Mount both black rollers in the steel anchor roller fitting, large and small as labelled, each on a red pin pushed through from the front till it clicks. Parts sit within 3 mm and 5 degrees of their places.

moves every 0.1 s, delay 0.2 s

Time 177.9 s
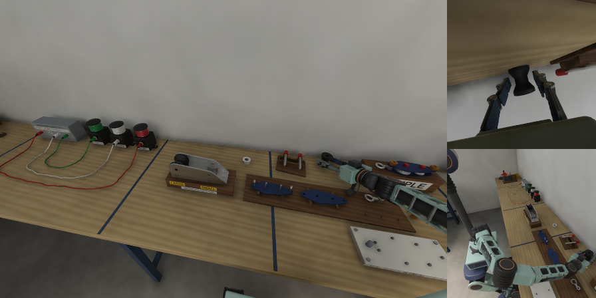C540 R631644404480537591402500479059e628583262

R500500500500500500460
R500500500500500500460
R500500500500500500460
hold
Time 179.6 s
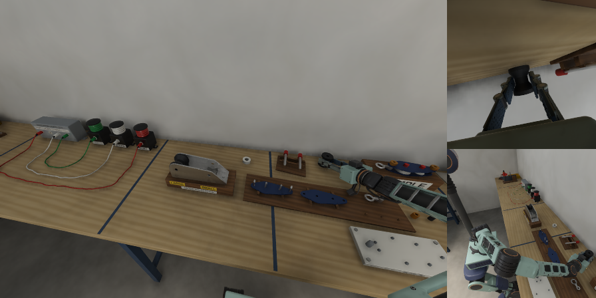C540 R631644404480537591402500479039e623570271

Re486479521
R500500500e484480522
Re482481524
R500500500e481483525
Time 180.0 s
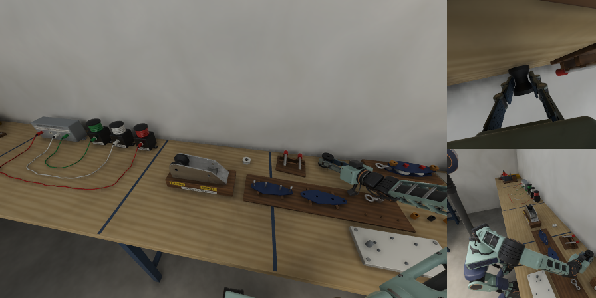C540 R631645404480537591402500479039e618562280

R500499500e480485526
R501499501e479487526
R501499501500501499500e479490525
Re479492525
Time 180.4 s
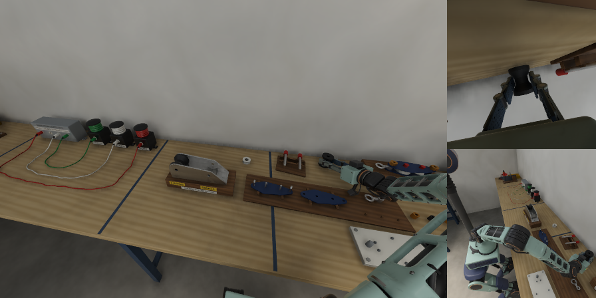C540 R631645404480537590402499479039e609556291

R500499500e478495526
Re477497526
R500499500e478500525
Re477502525
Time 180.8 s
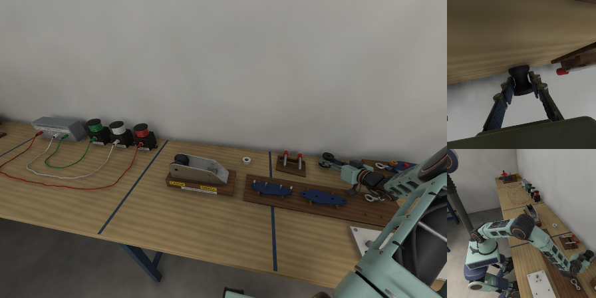C540 R631645404481538591402500479039e600553302

R500498500e481503521
R500497500e489500510
R500493497
R499488496
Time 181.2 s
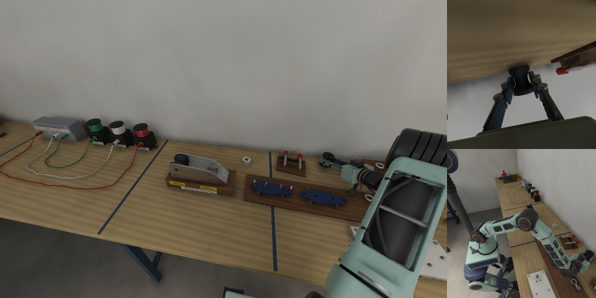C540 R631644404481538591402500479039e592554310

R498482494500500499500
R495477493500499497500
R490473493500497494500
R485472493500496491500
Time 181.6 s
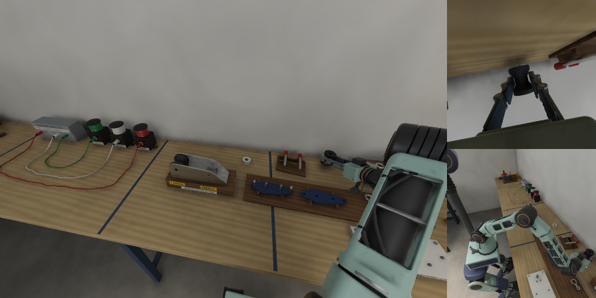C540 R630637401481538591402502479039e590547307

R481472493499496488500
R477472494499495486500
R474471495499493484500
R474472495499492483500
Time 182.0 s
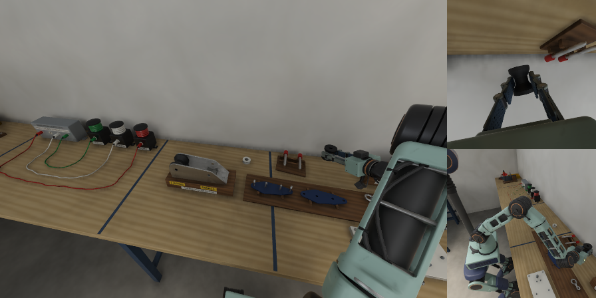C540 R623626399483541589405516474039e580534302

R474473495499492483500
R474473495499493483500
R473472495499492483500
R473472494499492483500
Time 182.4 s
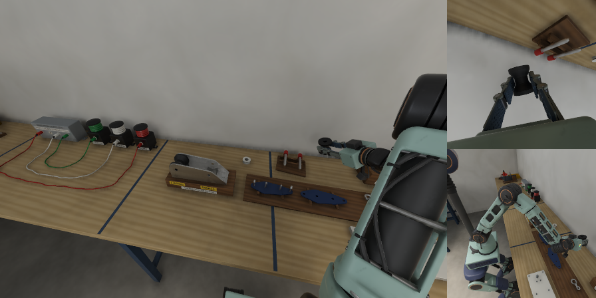C540 R610613396485547587417542463039e568522295

R474473495498492483500
R474472495498491483500
R473473495498491484500
R473475495498491484500
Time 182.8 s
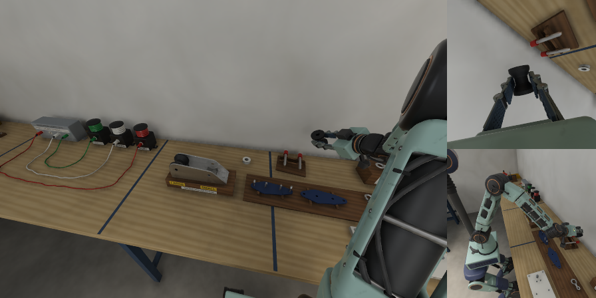C540 R598600394488553584436560453039e556513284

R471477495498491484500
R469481494498490484500
R467487494498490484500
R466493494498490485500
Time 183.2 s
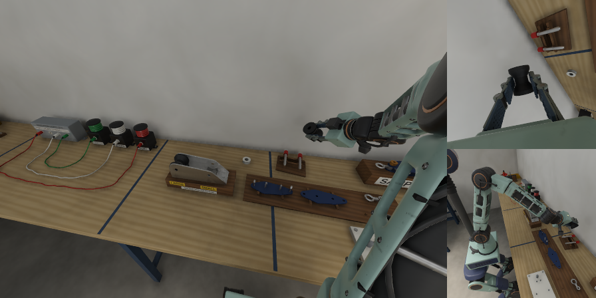C540 R587592392491558581456571445039e548507272

R463497493497490485500
R463499493497490485500
R462500493497490485500
R461501492497489485500
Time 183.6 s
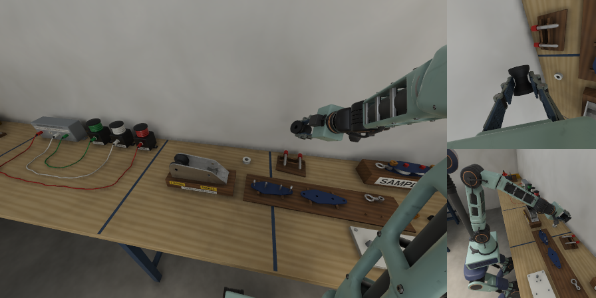C540 R572589389493562578483576437039e543505263

R462500492497489485500
R463500493496489486500
R462500493496488486500
R462500493496488485500
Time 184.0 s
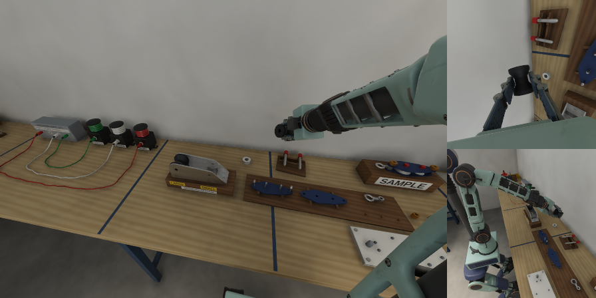C540 R555589385496567574510574434039e540504256

R462500492496488485500
R462500493496488486500
R462500493496488487500
R462500493496487487500
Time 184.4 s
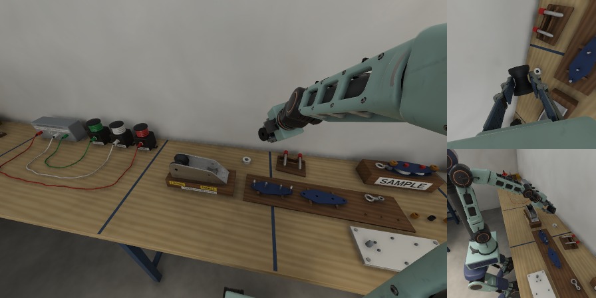C540 R537589382499572569541563434039e539504253

R463500493496487486500
R463503493496487486500
R463506493496487487500
R466510494496487488500
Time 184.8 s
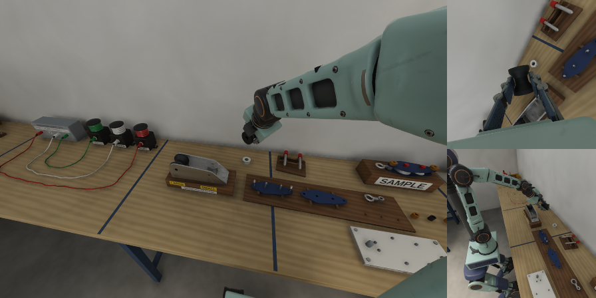C540 R522589379502576565562550440039e537504254

R467515494495487488500
R469521494495487488500
R470523494495486488500
R471524494495486488500
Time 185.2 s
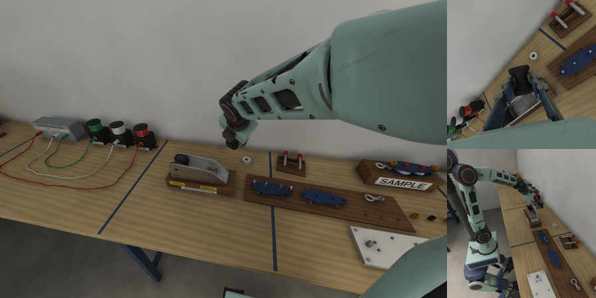C540 R507595376504579561581533451039e535504260

R471525494495486488500
R472524494495487489500
R474522495495488490500
R478518496496489492500
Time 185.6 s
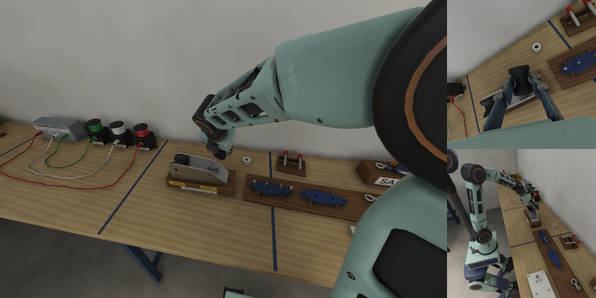C540 R495606373507583556593514467039e531507271

R484513497497492494500
R490508497498495497500
R495505498499497498500
hold
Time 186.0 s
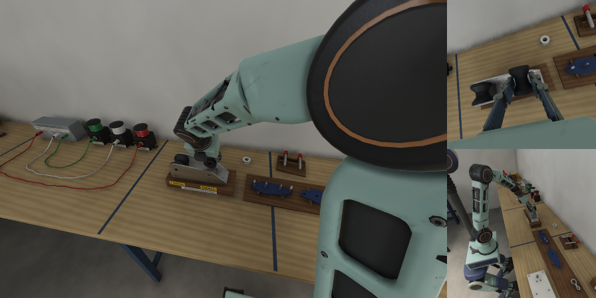C540 R486613372510585552598501480039e528509277

hold
hold
R500501502
R500502504
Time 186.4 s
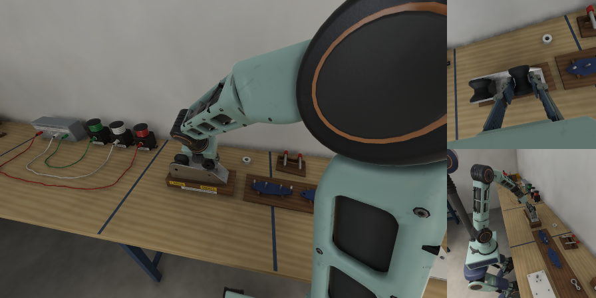C540 R485614371510585552598500482039e528509277

R500504503
R500506501
R499507499
R499506498
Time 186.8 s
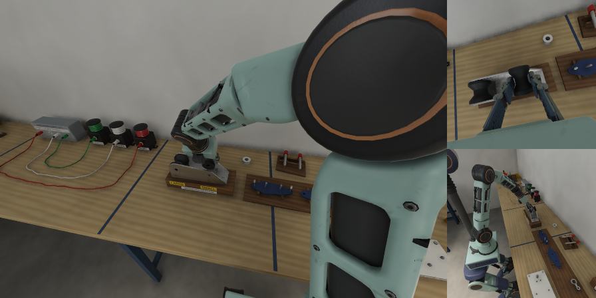C540 R485616372510585552598500482039e527510279

R500506498499500500500
R501506500497500500500
R501507502492500501500
R500507503488500502500
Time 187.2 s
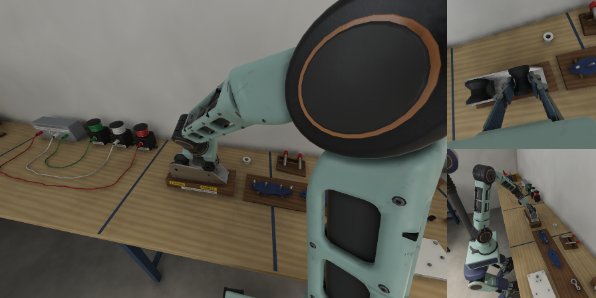C540 R485618372510587549598499482039e527510281

R500511503490500502500
R500516502494500502500
R500517501
R500516501
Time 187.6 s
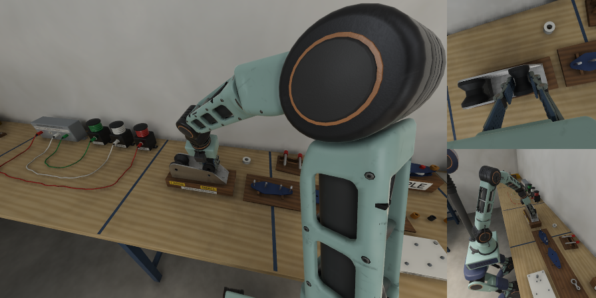C540 R485624373507593537598500482039e528513288

R500512500
R500507500
R500502499
hold
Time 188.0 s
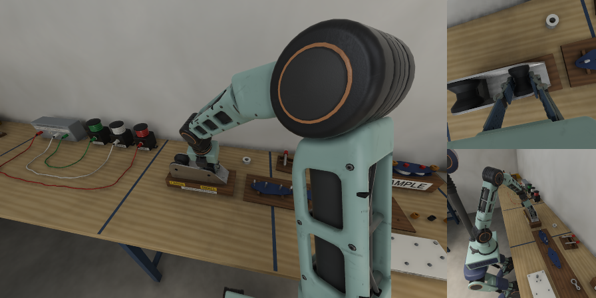C540 R485628374507592538598500482039e527515291

hold
R500500500
R500500500499500500520
hold
hold
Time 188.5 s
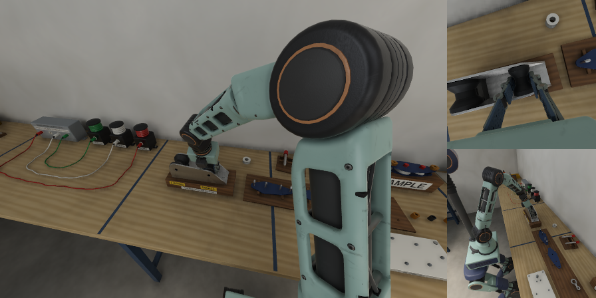C540 R485629373507593537598500482042e527515291

hold
hold
hold
hold
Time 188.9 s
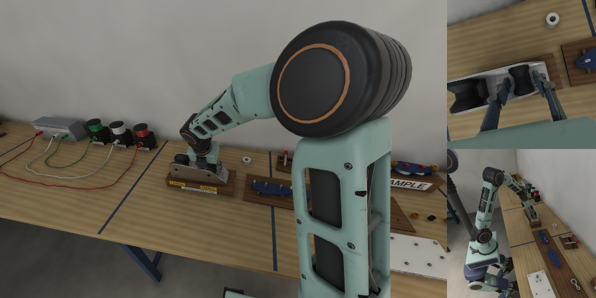C540 R485629373507593537598500482059e527515291

R500497500
R500493500
R500486500
R501480501
R506476503
R513476506
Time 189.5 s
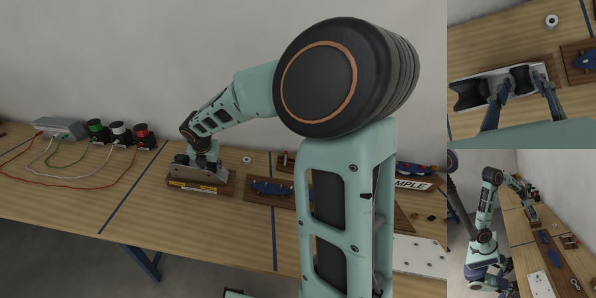C540 R485624373507593537598500482059e528513289

R523480509499501500500
R531486513499502500485
R541493518499502500500
R547498520498502500500
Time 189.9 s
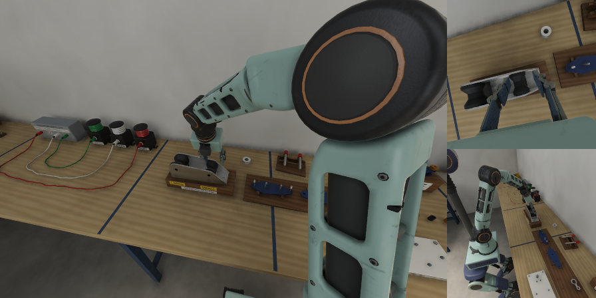C540 R495614377507593536598500481059e532512285

R550500521498502501500
R551501521498502501500
R551500521499503500500
R550501521499503500500
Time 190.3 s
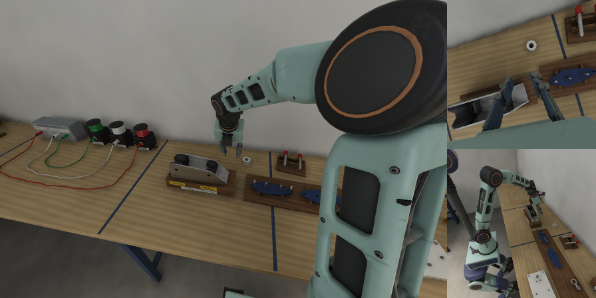C540 R513614385507594533598501478044e539513288

R550500521498502500500
R551500521498502500500
R551501521499502500500
R550501521499503500500
